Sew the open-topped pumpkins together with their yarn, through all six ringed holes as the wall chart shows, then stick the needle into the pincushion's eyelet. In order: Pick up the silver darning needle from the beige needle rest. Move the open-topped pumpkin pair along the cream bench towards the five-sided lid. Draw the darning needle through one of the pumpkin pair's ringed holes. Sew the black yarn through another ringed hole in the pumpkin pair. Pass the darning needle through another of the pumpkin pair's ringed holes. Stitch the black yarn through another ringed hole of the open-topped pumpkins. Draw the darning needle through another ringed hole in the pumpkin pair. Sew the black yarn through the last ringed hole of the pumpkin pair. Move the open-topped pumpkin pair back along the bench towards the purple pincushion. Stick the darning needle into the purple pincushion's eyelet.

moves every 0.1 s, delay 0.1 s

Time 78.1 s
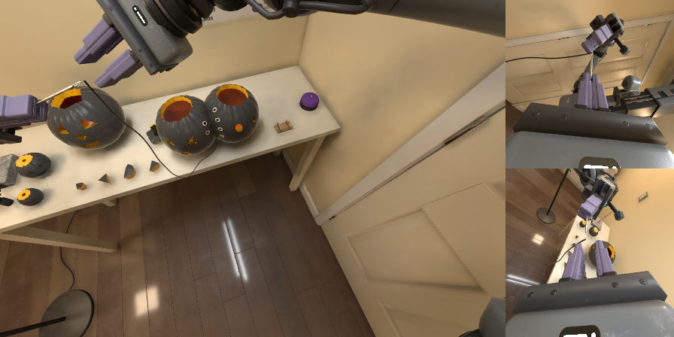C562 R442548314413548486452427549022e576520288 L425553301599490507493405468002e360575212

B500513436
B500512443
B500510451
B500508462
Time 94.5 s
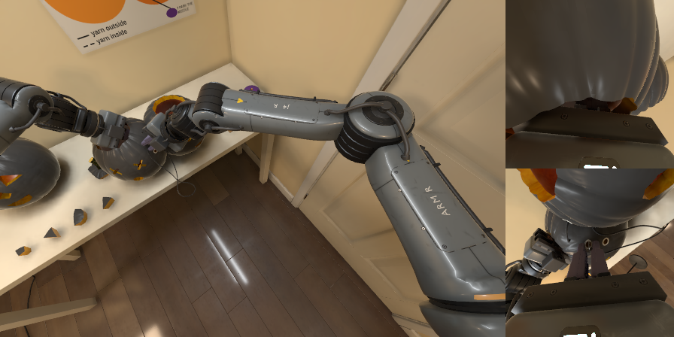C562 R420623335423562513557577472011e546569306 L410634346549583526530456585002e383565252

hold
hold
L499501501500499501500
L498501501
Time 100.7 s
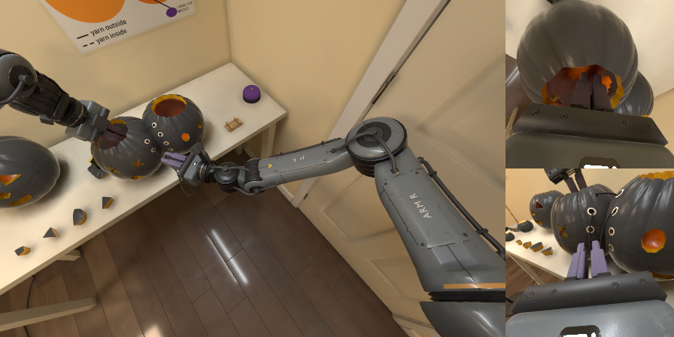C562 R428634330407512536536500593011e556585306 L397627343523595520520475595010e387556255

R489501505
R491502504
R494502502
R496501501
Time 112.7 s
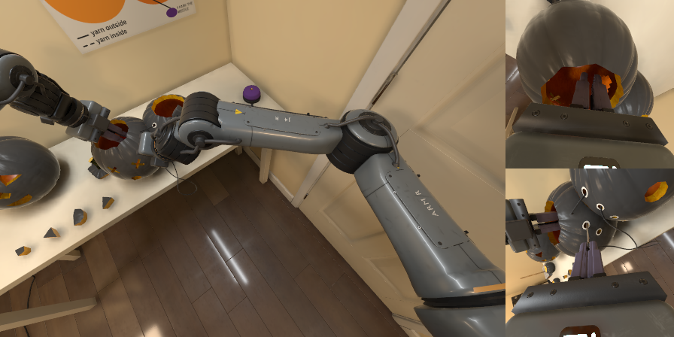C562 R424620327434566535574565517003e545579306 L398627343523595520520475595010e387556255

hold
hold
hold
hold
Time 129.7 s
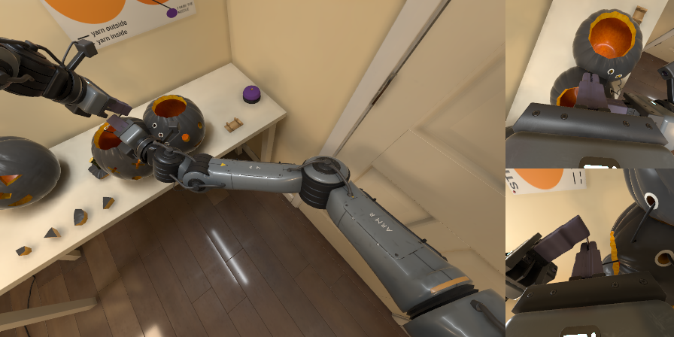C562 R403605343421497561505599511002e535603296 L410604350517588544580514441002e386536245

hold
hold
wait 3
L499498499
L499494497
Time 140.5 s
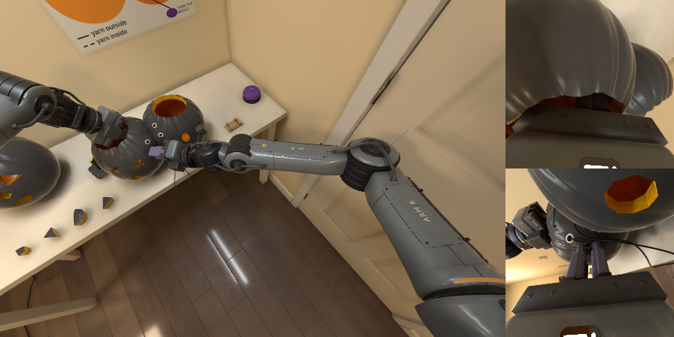C562 R421631333409533526538592514013e558597304 L405635348539588527550455574004e386559254

L504500498501503497500
L505500498501504496500
L506500497501504496500
L506500497500503496500
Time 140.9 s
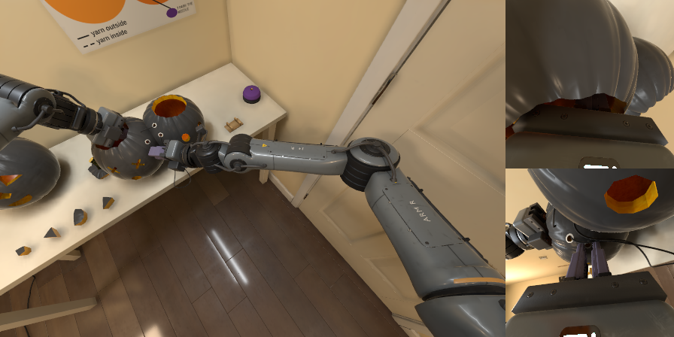C562 R421631333409533526538592514013e558597304 L407635348544586527551451571004e384560253

L506500497499502496500
L506500497500502497500
L504500497500501498500
L502500498
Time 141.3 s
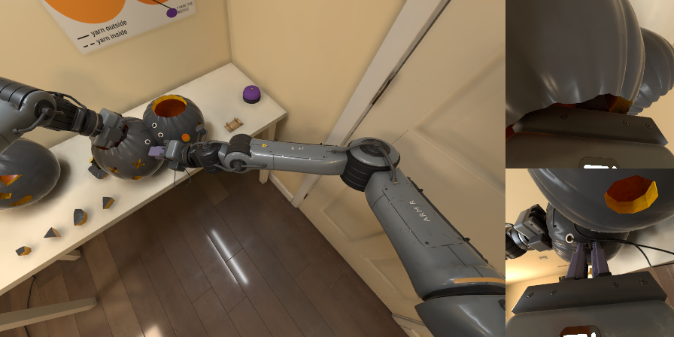C562 R421631333409533526538592514013e558597304 L409635346549583525551449569001e384561253

L501500500500501499500
hold
hold
R500500500500500500487
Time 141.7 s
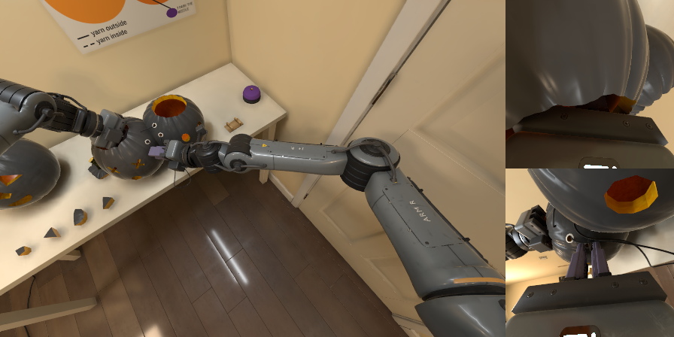C562 R421631333409533526538592514013e558597304 L410635346551583524551448569001e384561253

hold
hold
hold
hold
hold
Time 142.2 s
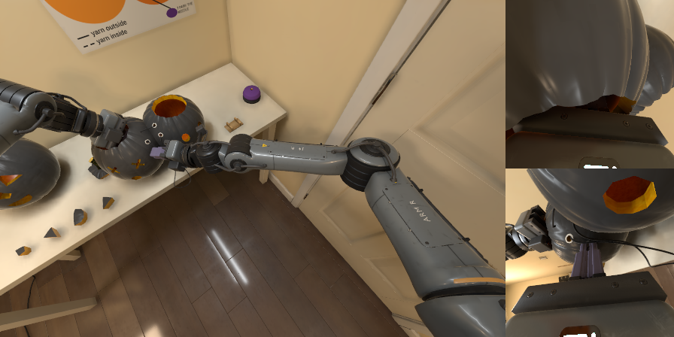C562 R421631333410533526538592514002e558597304 L410635346551583524551448569001e384561253

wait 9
L500500500500500500510
L500500500500500500508
hold
hold
hold
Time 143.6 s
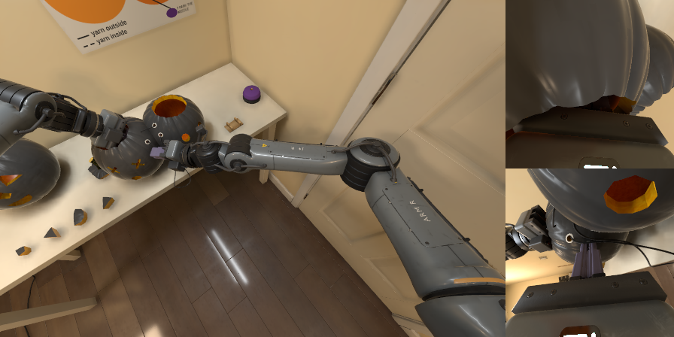C562 R421631333410533526538592514002e558597304 L410635346551583524551448569008e384561253

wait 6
R501500500
R501500499
R503499498
R504499496499501499500 L499500500499500501500
R505498495498503497500 L497499499499500503500
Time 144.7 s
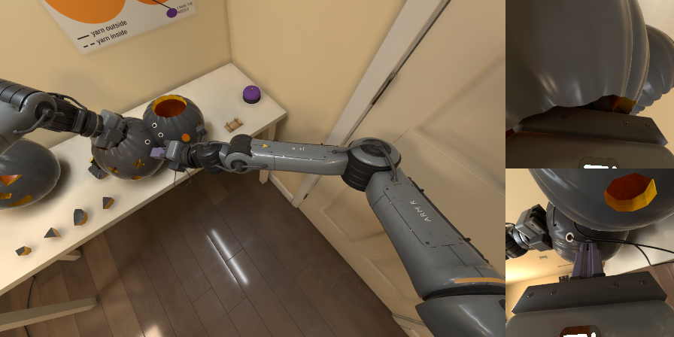C562 R422631332410534527538592513002e560597304 L410635346550583524551449569008e384561253

R505497494496505495500 L495499498498500506500
R503496494495507494500 L491499497496501509500
R503495493495507493500 L489497498496502511500
R503495493496506494500 L489495498497501510500
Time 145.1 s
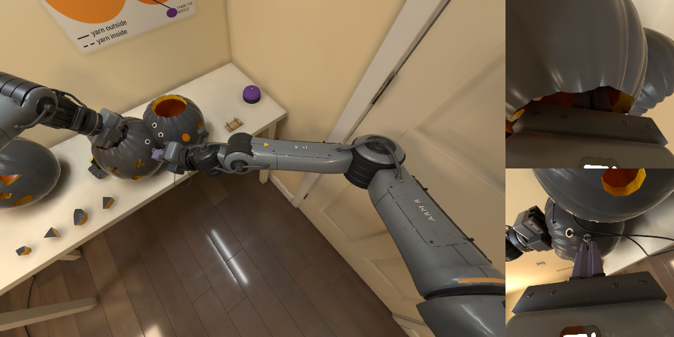C562 R424630329415542532545589504002e559594305 L407634345542589520557457570008e388557256

R505496493497504496500 L489493498498500508500e507485502
R505496493 L489491499499499506500
R506496494 L490490503501499504500
R506496493 L489492505501499502500
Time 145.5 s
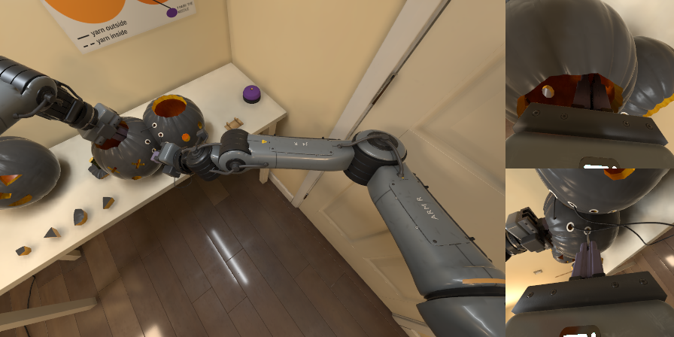C562 R426628326419547534550587499002e559592305 L402631345531593519561465571008e390551256

R505496493 L490493505501499502500
R505496492 L493494504
R506496492 L496497503
R507496492 L498499502
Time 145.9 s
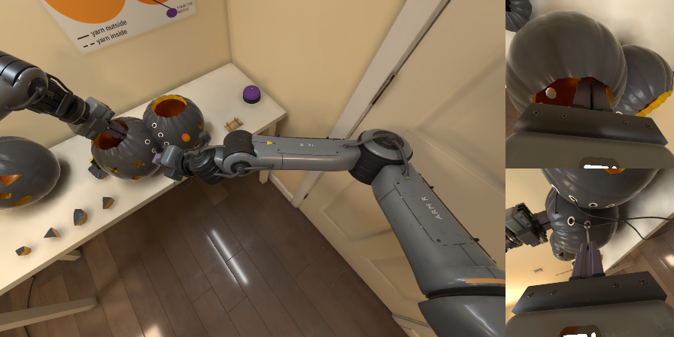C562 R428626323419547534550587499002e562592305 L398628347529594520561466572008e392551257

R508496491e507495501
R509494489
R512492486500499499500
R515488484500498497500
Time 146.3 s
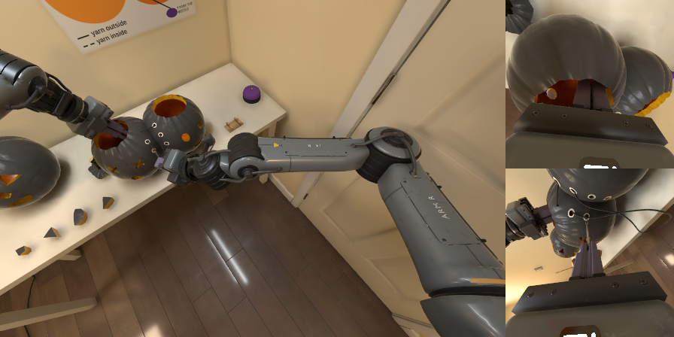C562 R432624318419547534550587499002e566590306 L398628347529594520561466572008e392551258

R518483484501495494500
R522477484501491489500
R525473484501488486500
R527471486501487484500
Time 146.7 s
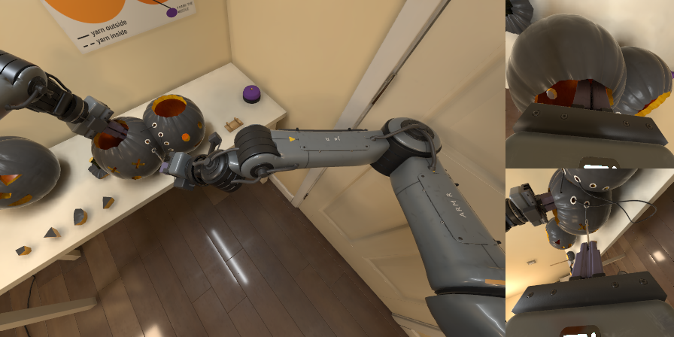C562 R441615311422556527559580506002e570579307 L398628347529594520561466572007e392551258

R528470485502486483500
R529468485502486482500
R529468485501486482500e500454496
R529469485501486483500e500455493
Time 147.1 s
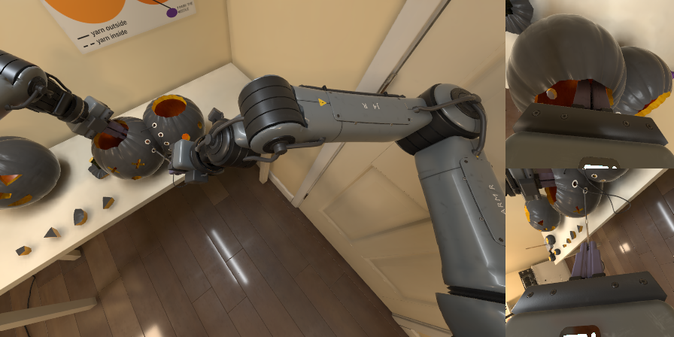C562 R454601304434574514575563522002e571559307 L398628347529594520561466572007e392551258

R529468485502486483500e502447488
R529468485502486483500e503439481
R526471487501487485500e504442477
R521478490500490488500e503455478
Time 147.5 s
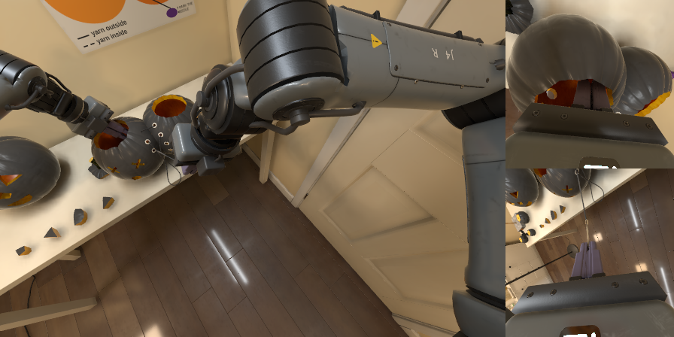C562 R467588297452588504581542540002e573535299 L398628347529594520561466572007e392551257

R514485494500494492500e501472485
R506493497e500488493
R501498500500499499500
hold
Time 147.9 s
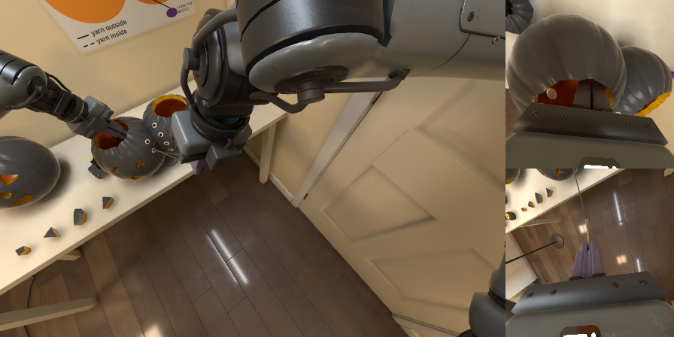C562 R472582295461592501582534547002e573527295 L398628347529594520561466572007e392551257

hold
hold
hold
R499500501
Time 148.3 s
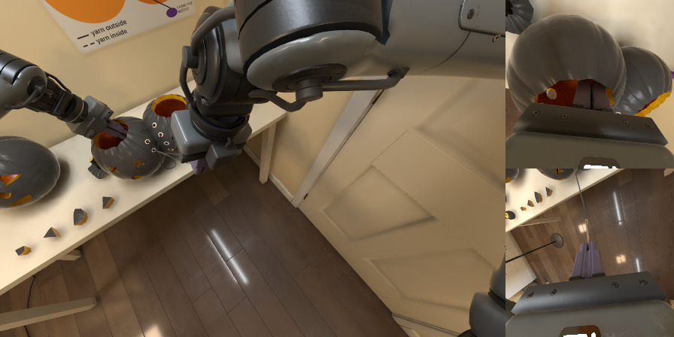C562 R472582295461592501581534547002e573528295 L398628347529594520561466572007e392551258

hold
hold
hold
hold
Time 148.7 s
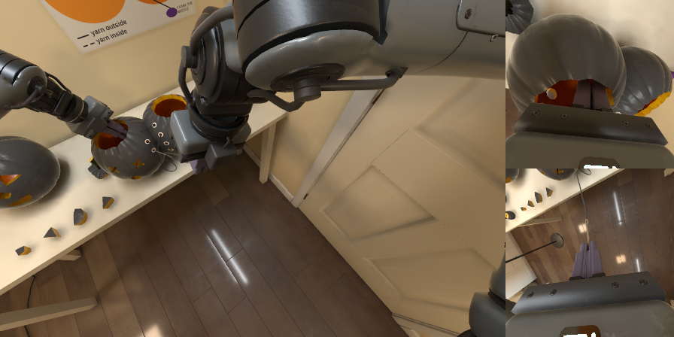C562 R472582295461592501581534547002e573528295 L398628347529594520561466572007e392551258

R500503505498497502500 L499497499501500501500
R499507511494492504500 L498494498501499502500
R499511519488486506500 L496490495501498503500
R499514525484482508500 L495486493502498504500
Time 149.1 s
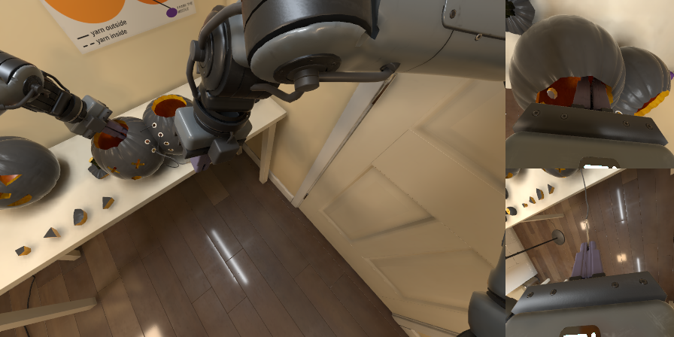C562 R471585298458590491576541551002e575534298 L397626346527594521561466572008e390549255

R499517528482479510500 L496481492503498505500
R499518529482479510500 L498478492504498505500
R499515527484481509500 L499475493504498505500
R500511522487484507500 L500473493505498504500
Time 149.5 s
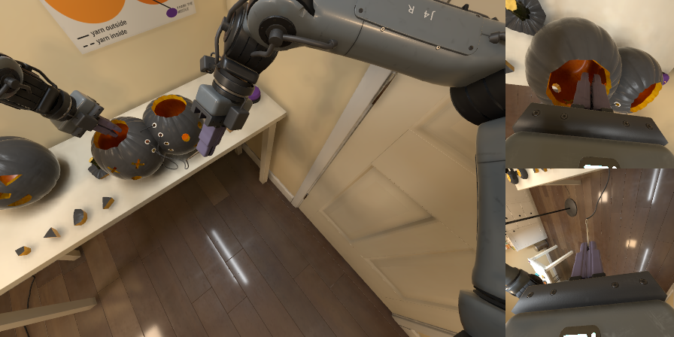C562 R471592311455576454551565557002e568542302 L396617343519594527561467572008e385543247

R500506512493491504500 L504475494507501503500
L508480493510505502514
L516490491518511500500
L523498489525516500500
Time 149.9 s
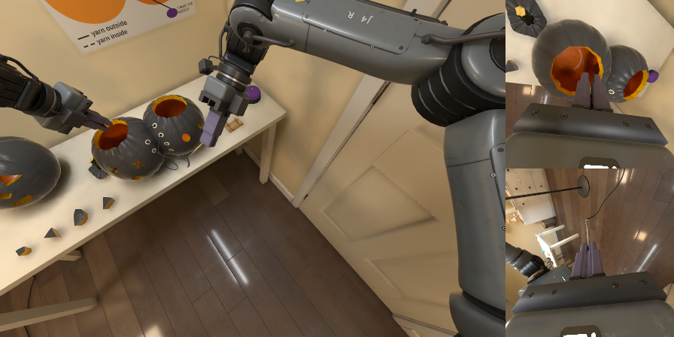C562 R471594315457569442541572556002e562542302 L398607340517590540566460564008e376542235

L527503487529519499500e465528449
L530505486531521499500
L531506485532522499500
L531505484532522498500
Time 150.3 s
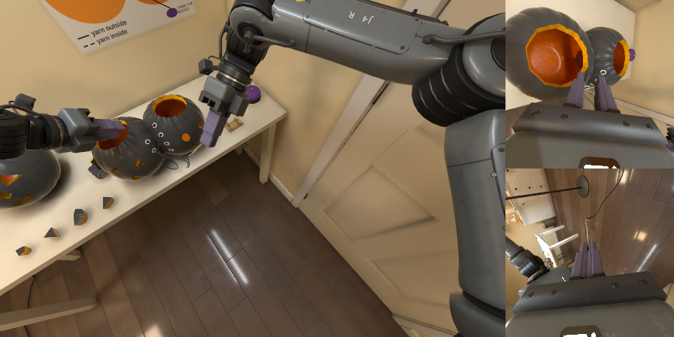C562 R471594315457569442541572556002e562542302 L411609334533566568578441519022e363556214

L531505482533522498500
L530505481533522499500
L530505480533522499500
L530505479533522499500e500519505
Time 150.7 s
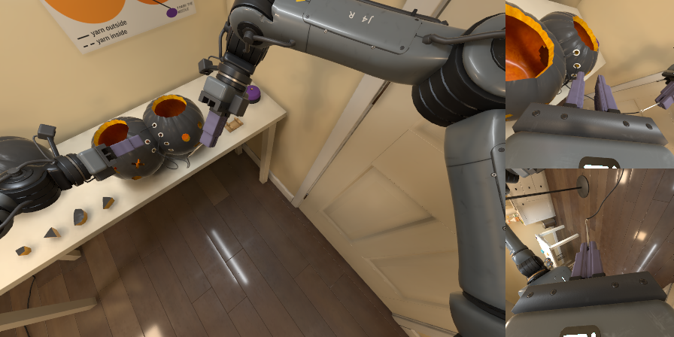C562 R471594315457569442541572556002e562542302 L423610327555534576576442471022e360566205

L530506478533522499500e502520515
L530506477533522499500e506524524
L530508477532522499500
L529507477530521499500
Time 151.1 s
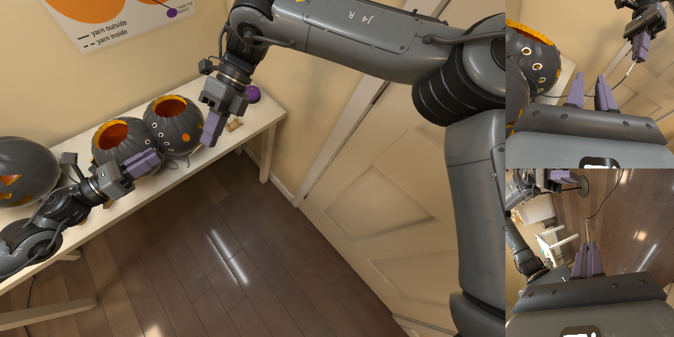C562 R471594315457569442541572556002e561542302 L438612317581494558555473421022e361578213

L528502482525517499500
L527497489518512499500
L524491497510507500500
L520487503504503500500
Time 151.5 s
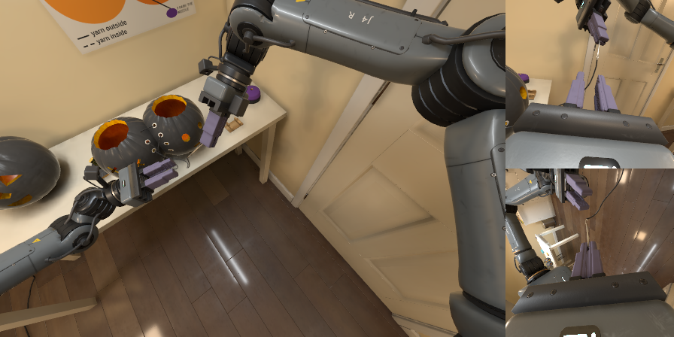C562 R471594315457569442541572556002e561542302 L450612310591478534535501406022e365583224

L514489504
L508495502
hold
hold
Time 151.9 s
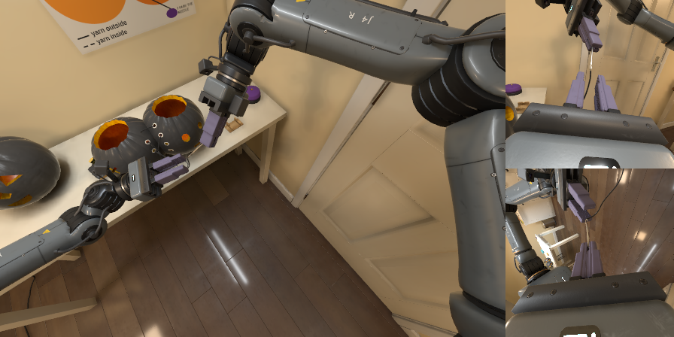C562 R471594315457569442541572556002e562542302 L455608311592477532534503406022e366582226

hold
L500498502501499501500
L501497504503499502500
L503495505505499503500
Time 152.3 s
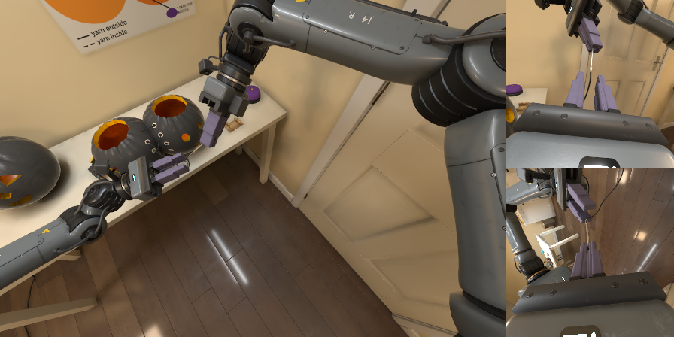C562 R471594315457569442541572556002e562542302 L455607312592478532534506406022e366582226

L504494505506498504500
L505493504504498503500
L506494503502499501500
L505496503
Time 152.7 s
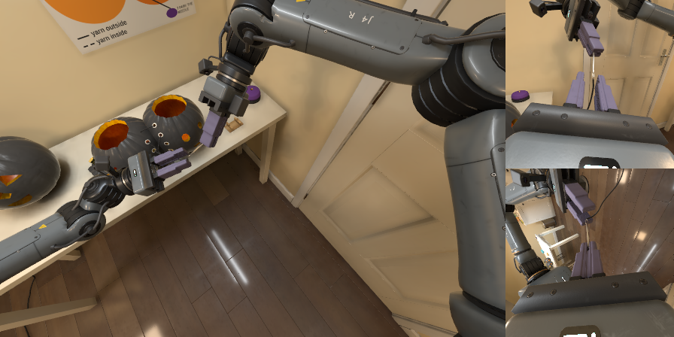C562 R471594315457569442541572556002e562542302 L458605314592480533536513408022e366580228

L503497501
L501499500
R500500500 L500500500
L501500500500500500478
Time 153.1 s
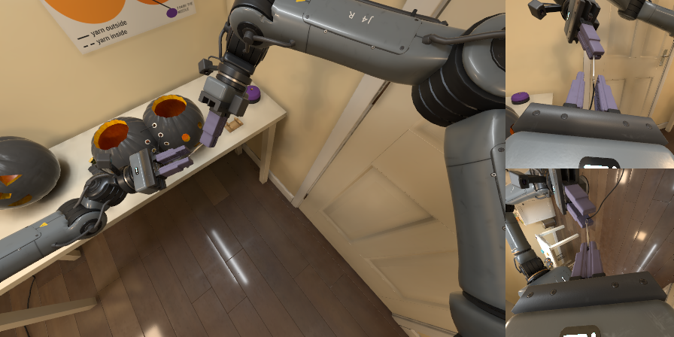C562 R471594315457569442541572556002e562542302 L459604314592480533536513408022e367580228

hold
L500500500
hold
hold
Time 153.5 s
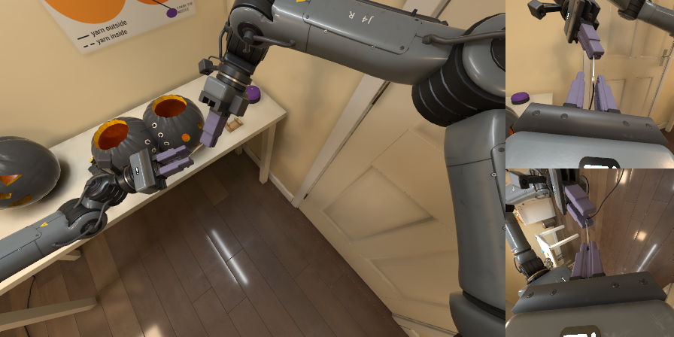C562 R471594315457569442541572556002e562542302 L459604314592480533536513408011e367580228

hold
hold
hold
hold
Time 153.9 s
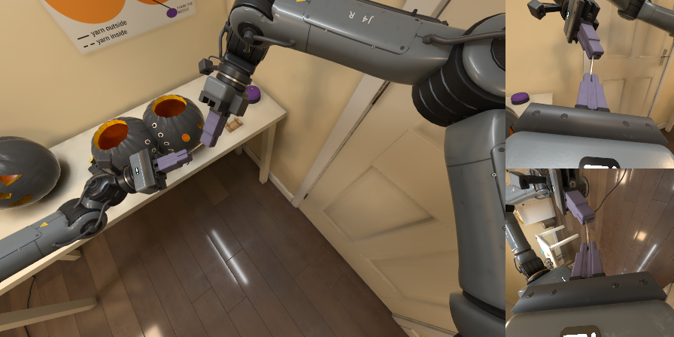C562 R471594315457569442541572556002e562542302 L459604314592480533536513408001e367580228

hold
R500500500500500500514
hold
hold
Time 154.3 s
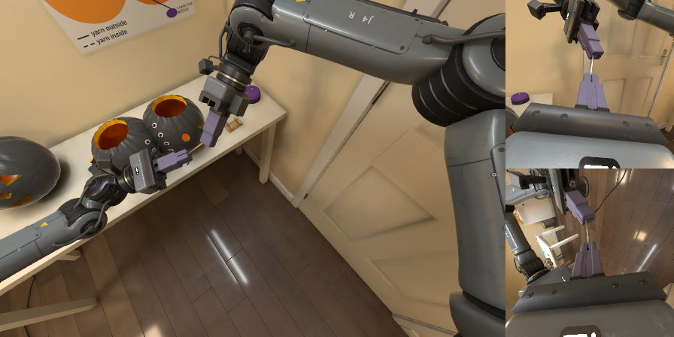C562 R471594315457569442541572556002e562542302 L459604314592480533536513408001e367580228

hold
hold
hold
hold
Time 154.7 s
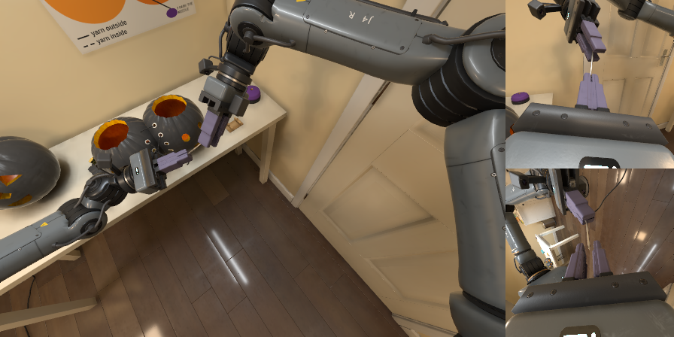C562 R471594315457569442541572556015e562542302 L459604314592480533536513408001e367580228

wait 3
R502499500
R505497501
R510493503
R515488504
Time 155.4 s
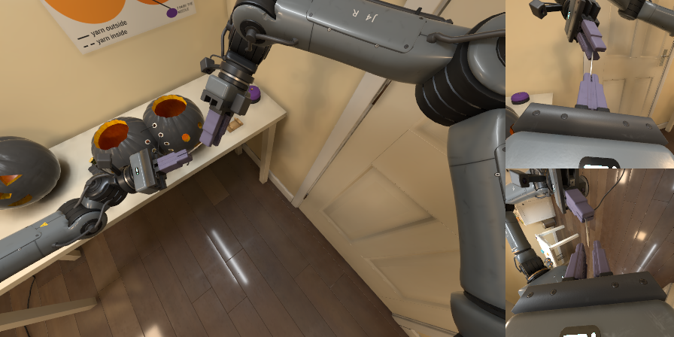C562 R473593316457569442541572556015e563541302 L459604314592480533536513408001e367580228

R516487504
R515489504
R511492503
hold
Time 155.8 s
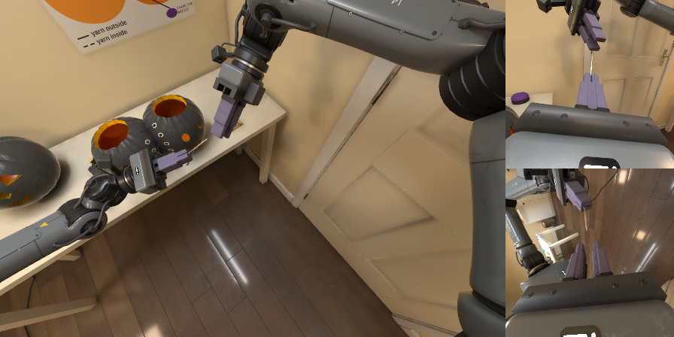C562 R480588317456569442541572556015e567537300 L459604314592480533536513408001e367580228

hold
hold
hold
R500500501 B500499503
B500498512
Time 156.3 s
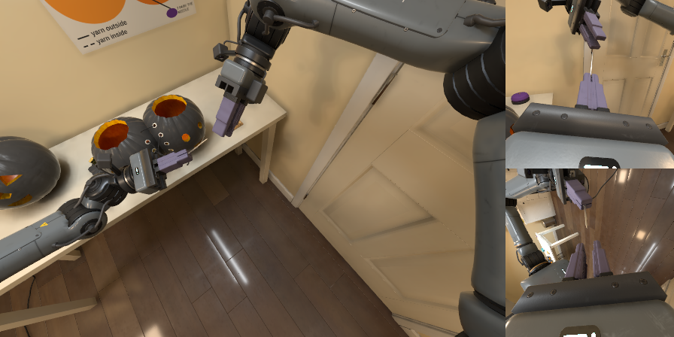C562 R480588317457569442541572556015e566537300 L459604314592480533536513408001e367580228

B501495524
B501492536
B501490547
B502488556
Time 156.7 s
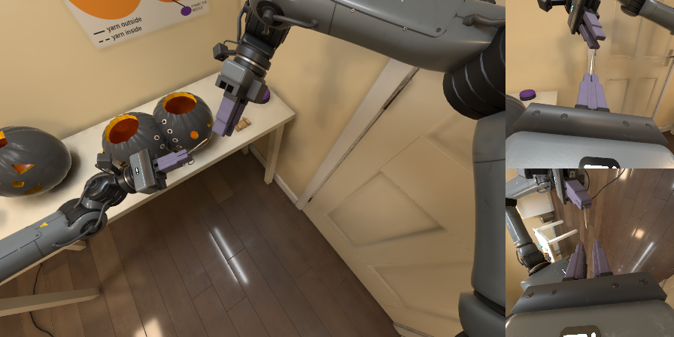C562 R480588318457569442541572556015e565536301 L459604314592480533536513408001e367580225

B502486564
B502485570
B502485573
R500500499 B503485574
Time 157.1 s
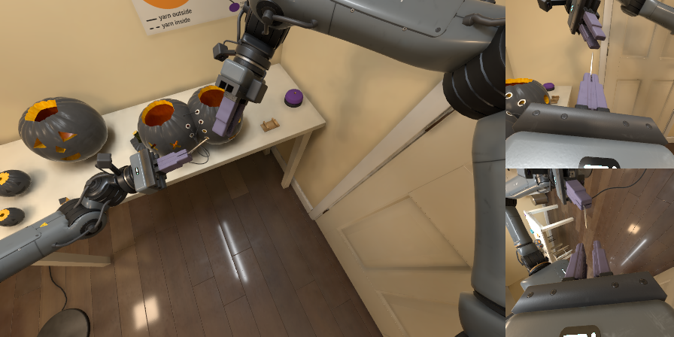C562 R480588318457569442541572556015e564536302 L459604314592480533536513408001e367580224

B503485573
B502485570
B502486564
B502488557
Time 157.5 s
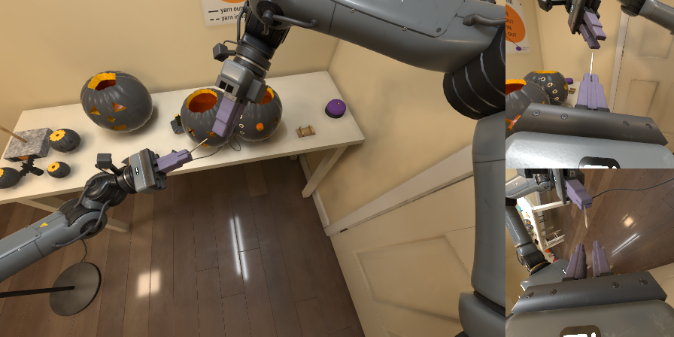C562 R480588317457569442541572556015e565536302 L459604314592480533536513408001e367580225

R500500501500500501500 B501490548
B501492538
B501494526
B500497514
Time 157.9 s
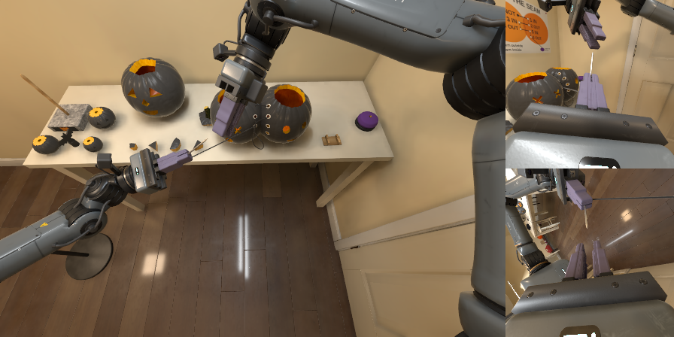C562 R480588317456569442541572556015e566537301 L459604314592480533536513408001e367580227

hold
hold
hold
hold
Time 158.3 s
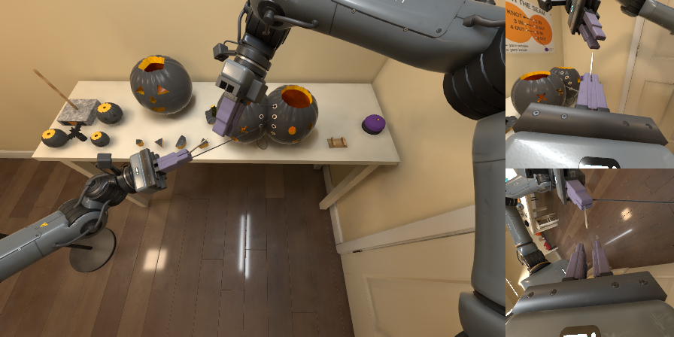C562 R480588317456569442541572556015e567537300 L459604314592480533536513408001e367580228

hold
hold
hold
hold
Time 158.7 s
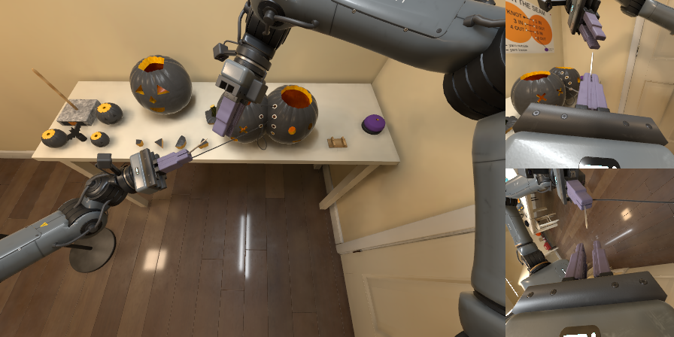C562 R480588317456569442541572556015e567537300 L459604314592480533536513408001e367580228

hold
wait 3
R506502508501504498494 L500500500499500500500
R514504517502510496500 L500500500498499500500
R524507529503517494500 L500500500498498500500
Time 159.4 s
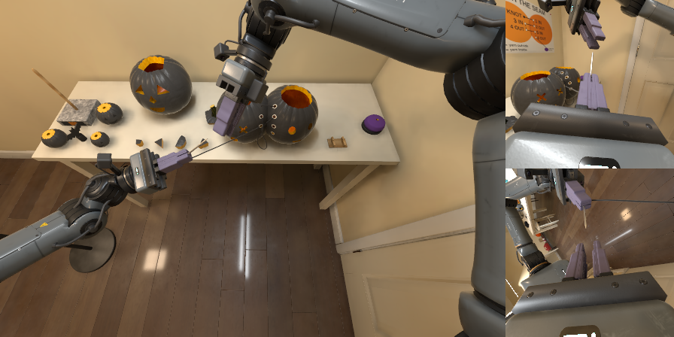C562 R481588319456570444543572555015e568537300 L459604314592480533536513408001e367580228

R532511540504523492500 L500500500497498501500
R538512547505527491500 L500500500496498501500
R540513549506529490500 L500500500495498500500
R542513550506529489500 L500500500495498500500
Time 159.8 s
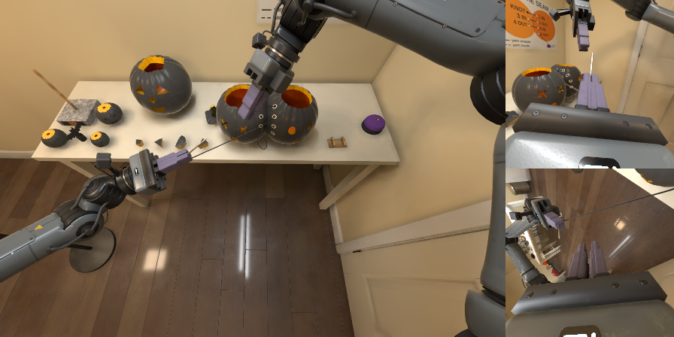C562 R496593338448579468570561537009e583540299 L459604314591482537539508408001e365578226

R543513550506529489500 L500500500495498501500
R543512551506529490500 L500500500495498501500
R543513550506529490500 L500500501496498501500
R541514546506527490500 L500500500496498501500
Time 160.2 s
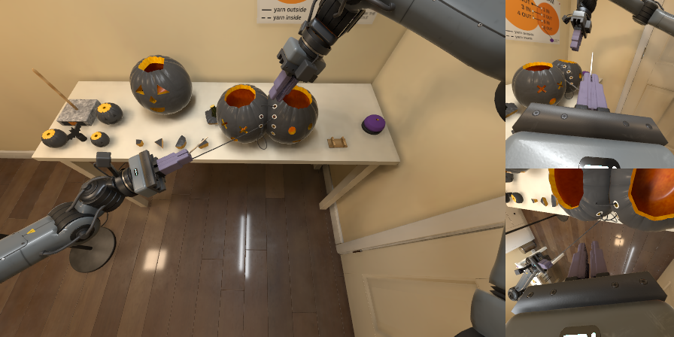C562 R516599361454589497588546505009e588542298 L459604314590486542542501409001e365577224

R537516541505524491500 L499500500495498501500
R527520531503518493500 L499500500495497500500
R516525520501510496500 L500500500496497500500
R507527512499504500500 L499500499495498501500
